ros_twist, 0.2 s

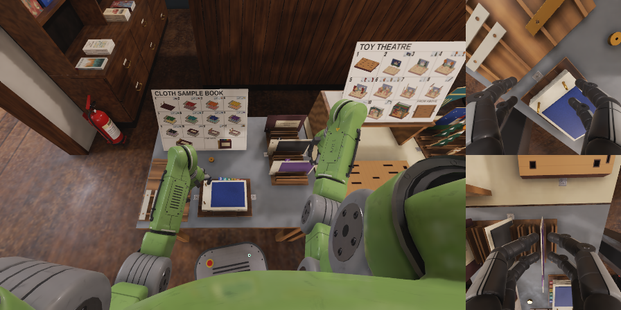R 414 -404 974, -1 0 -100, -99 16 0, 12, tips 19 -14 146, 18 15 147, -18 14 147, -18 -14 146. L 402 89 891, 0 1 -100, 56 -83 0, 93, tips 18 59 147, 18 -50 147, -18 -53 147, -18 52 147. Base. Head -10 60. Camera 98 -13 1652, 49 -9 -87, -17 -98 0

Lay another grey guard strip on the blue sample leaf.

right_twist: {linear: {x: 0.000, y: 0.000, z: 0.000}, angular: {x: 0.00, y: 0.00, z: 0.00}}
right_gripper: {position: 0.013}
right_thumb: {thumb_x: 0.000, thumb_y: 0.000, thumb_z: 0.000}
right_index: {index_x: 0.000, index_y: 0.000, index_z: 0.000}
right_middle: {middle_x: 0.000, middle_y: 0.000, middle_z: 0.000}
right_ring: {ring_x: 0.000, ring_y: 0.000, ring_z: 0.000}
left_twist: {linear: {x: 0.021, y: 0.111, z: -0.007}, angular: {x: -0.01, y: 0.02, z: -0.98}}
left_gripper: {position: 0.076}
left_thumb: {thumb_x: 0.000, thumb_y: -0.026, thumb_z: 0.001}
left_index: {index_x: 0.000, index_y: 0.036, index_z: 0.000}
left_middle: {middle_x: 0.000, middle_y: 0.032, middle_z: 0.000}
left_ring: {ring_x: 0.000, ring_y: -0.031, ring_z: 0.000}
cmd_vel: {linear: {x: 0.000, y: 0.000}, angular: {z: 0.00}}
head: {pan: 0.00, tilt: 0.00}
